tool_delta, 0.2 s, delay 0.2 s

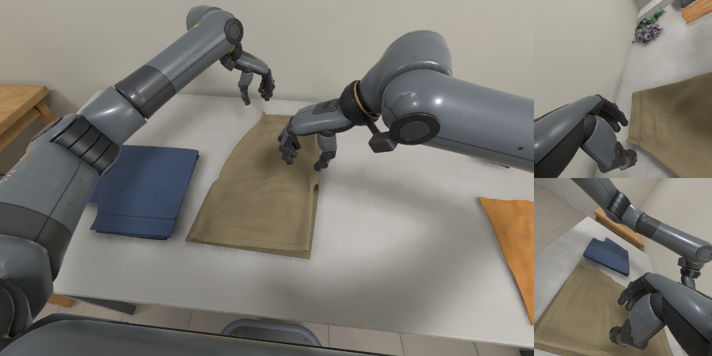R 73 339 301, 0 100 0, -90 0 43, 39, tips 16 19 124, 26 74 125, 6 75 125, -15 75 121. L -30 394 593, -1 100 0, -87 -1 -48, 42, tips 17 -18 124, 26 -76 125, 6 -76 125, -15 -77 121. Base. Head 6 53. Camera 1312, 0 80 60, 100 0 0

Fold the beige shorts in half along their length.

R424501508500500525502t500499500i500501500m500501500r500500500 L496487509500500484499t500500500i500500500m500500500r500500500 B500500500
